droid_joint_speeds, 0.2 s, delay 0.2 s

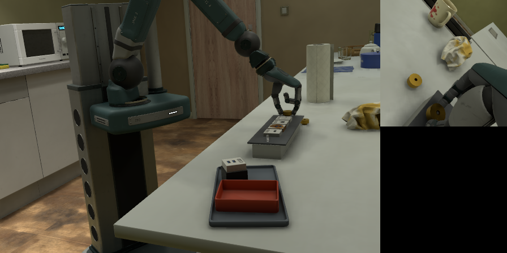R joints -39 18 122 3 0, 451 331 59, 0 0 -100, 78 62 0, 12, tips 16 27 124, 15 64 126, 6 43 69. Torso joints 470. Base. Camera 1216 -565 318, -80 55 -24, 58 81 -8

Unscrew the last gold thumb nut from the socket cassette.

[0.00, 0.00, 0.00, 0.00, 0.00, 1.00, -0.011, 0.011, 0.002, 0.016, -0.005, 0.001, 0.000, 0.000, 0.000, 0.000, 0.000, 0.000, 0.00]
